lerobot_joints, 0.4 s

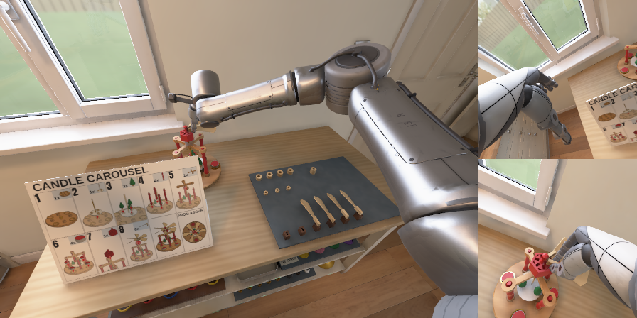R joints 99 34 -96 90 59 -52 97, 762 59 1016, 5 23 -97, 100 1 6, 0, tips 17 42 134, 18 61 135, 7 48 68, -11 46 60. L joints 63 123 -38 130 100 -71 52, 455 482 1227, 0 -1 -100, -97 -26 0, 104, tips 9 10 133, 25 -112 135, 6 -113 135, -11 -113 131. Torso joints 681. Base. Camera 138 -11 1388, 74 -12 -66, -16 -99 0
{"right_j1.pos": 98.6, "right_j2.pos": 34.2, "right_j3.pos": -95.9, "right_j4.pos": 90.4, "right_j5.pos": 59.3, "right_j6.pos": -52.1, "right_j7.pos": 97.4, "right_grip.pos": 0, "right_thumb_x.pos": 17.2, "right_thumb_y.pos": 42.0, "right_thumb_z.pos": 133.8, "right_index_x.pos": 18.2, "right_index_y.pos": 61.2, "right_index_z.pos": 134.9, "right_middle_x.pos": 7.2, "right_middle_y.pos": 48.4, "right_middle_z.pos": 67.7, "right_ring_x.pos": -10.8, "right_ring_y.pos": 46.2, "right_ring_z.pos": 60.1, "left_j1.pos": 62.8, "left_j2.pos": 122.9, "left_j3.pos": -37.5, "left_j4.pos": 129.6, "left_j5.pos": 99.5, "left_j6.pos": -71.1, "left_j7.pos": 51.5, "left_grip.pos": 100, "left_thumb_x.pos": 8.8, "left_thumb_y.pos": 10.0, "left_thumb_z.pos": 133.1, "left_index_x.pos": 24.9, "left_index_y.pos": -112.4, "left_index_z.pos": 134.9, "left_middle_x.pos": 6.5, "left_middle_y.pos": -112.6, "left_middle_z.pos": 135.3, "left_ring_x.pos": -11.3, "left_ring_y.pos": -113.2, "left_ring_z.pos": 131.3, "t1.pos": 680.8, "forward.pos": 0.0, "left.pos": 0.0, "turn_left.pos": 0.0}

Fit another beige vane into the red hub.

{"right_j1.pos": 97.9, "right_j2.pos": 34.8, "right_j3.pos": -94.2, "right_j4.pos": 81.9, "right_j5.pos": 81.7, "right_j6.pos": -35.3, "right_j7.pos": 55.2, "right_grip.pos": 0, "right_thumb_x.pos": 17.8, "right_thumb_y.pos": 53.4, "right_thumb_z.pos": 130.1, "right_index_x.pos": 19.2, "right_index_y.pos": 51.0, "right_index_z.pos": 131.3, "right_middle_x.pos": 7.2, "right_middle_y.pos": 47.9, "right_middle_z.pos": 68.0, "right_ring_x.pos": -10.8, "right_ring_y.pos": 46.1, "right_ring_z.pos": 60.4, "left_j1.pos": 62.8, "left_j2.pos": 122.9, "left_j3.pos": -37.5, "left_j4.pos": 129.5, "left_j5.pos": 99.6, "left_j6.pos": -71.1, "left_j7.pos": 51.4, "left_grip.pos": 100, "left_thumb_x.pos": 8.8, "left_thumb_y.pos": 10.0, "left_thumb_z.pos": 133.1, "left_index_x.pos": 24.9, "left_index_y.pos": -112.4, "left_index_z.pos": 134.8, "left_middle_x.pos": 6.5, "left_middle_y.pos": -112.6, "left_middle_z.pos": 135.3, "left_ring_x.pos": -11.3, "left_ring_y.pos": -113.2, "left_ring_z.pos": 131.3, "t1.pos": 680.0, "forward.pos": 0.0, "left.pos": 0.0, "turn_left.pos": 0.0}
